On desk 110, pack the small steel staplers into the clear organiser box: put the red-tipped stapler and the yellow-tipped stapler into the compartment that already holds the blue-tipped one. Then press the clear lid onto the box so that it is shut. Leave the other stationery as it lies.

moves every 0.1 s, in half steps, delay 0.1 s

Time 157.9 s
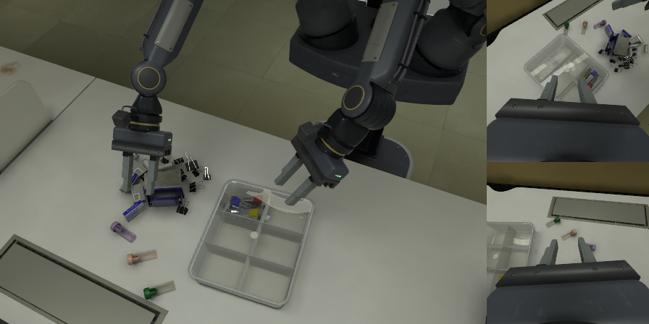C553 R440679367486571431402500520040e484593463 L514671361441577477464500593040e576582434

done
